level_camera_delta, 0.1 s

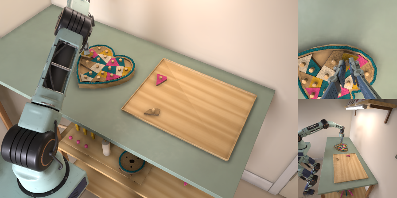R -254 893 1075, 0 100 1, -23 -1 97, 13. Base. Camera 974, 3 75 66, 100 -4 0

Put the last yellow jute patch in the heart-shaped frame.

R500504501500500500487 B500500500
